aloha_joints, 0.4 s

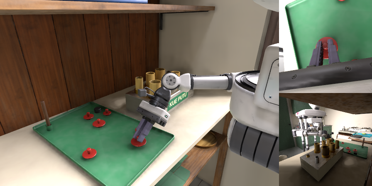R joints 82 88 -92 132 124 -60 124, 569 59 38, -7 71 -70, 100 9 0, 12. Torso joints 530. Base. Camera 154 345 420, 75 -53 -40, -59 -81 -3
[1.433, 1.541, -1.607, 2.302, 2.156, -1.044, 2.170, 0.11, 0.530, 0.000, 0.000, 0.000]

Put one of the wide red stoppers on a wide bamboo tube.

[1.460, 1.612, -1.434, 2.222, 2.305, -1.141, 2.193, 0.00, 0.528, 0.000, 0.000, 0.000]
